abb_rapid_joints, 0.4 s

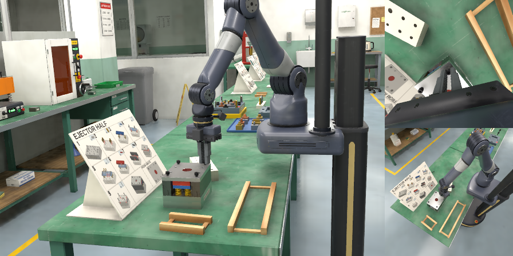R joints -52 46 95 -1 39 163, 325 337 119, 0 -1 -100, -94 35 -1, 11. Torso joints 592. Base. Camera 5 1712 531, 25 -95 -21, -97 -24 -5
MoveAbsJ [-51.9,45.5,95.5,-0.5,39.0,163.0], vmax, fine, tool0;
g_MoveTo 11.5;
Set_torso [592.1];
Set_base [0.0,0.0,0.0];

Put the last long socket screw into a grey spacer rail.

MoveAbsJ [-52.0,45.5,95.6,-0.4,39.3,164.8], vmax, fine, tool0;
g_MoveTo 0.0;
Set_base [-0.1,-0.1,0.0];
